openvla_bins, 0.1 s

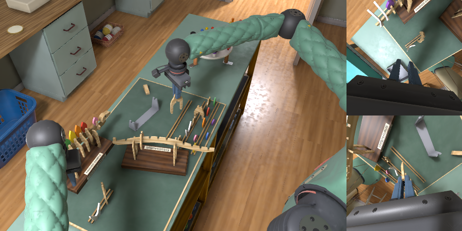R 14 -84 1233, -1 68 73, -56 -61 56, 6. L -307 196 898, 0 68 73, 97 -19 17, 20. Camera 1069, 0 -68 -73

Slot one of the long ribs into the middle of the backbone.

123 133 116 129 118 116 0 128 128 128 128 128 128 47
